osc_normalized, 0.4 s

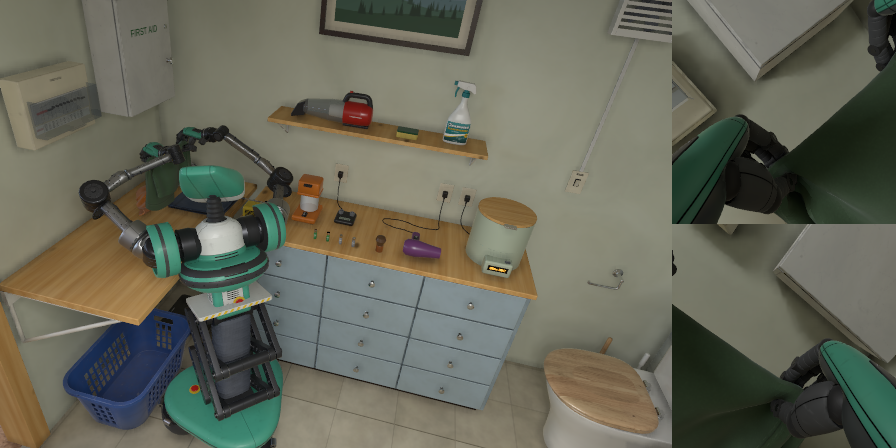R 682 -40 1169, 44 37 -82, 62 53 57, 4, tips 16 41 123, 19 60 125, 4 61 125, -13 55 122, -28 56 109. L 572 111 1167, 54 20 -82, -77 -28 -57, 3, tips 17 -43 122, 20 -63 126, 3 -59 125, -13 -55 123, -28 -55 109. Base. Camera -1297 446 2011, 70 -49 -52, -52 -85 10

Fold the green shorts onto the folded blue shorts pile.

[0.000, 0.000, 0.000, 0.000, 0.000, 0.000, 1.00, 0.000, 0.000, 0.000, 0.000, 0.000, 0.000, 0.000, 0.000, 0.000, 0.000, 0.000, 0.000, 0.000, 0.000, 0.000, 0.000, 0.000, 0.000, 0.000, 0.000, 0.000, 1.00, 0.000, 0.000, 0.000, 0.000, 0.000, 0.000, 0.000, 0.000, 0.000, 0.000, 0.000, 0.000, 0.000, 0.000, 0.000, -0.001, 0.002, 0.000]
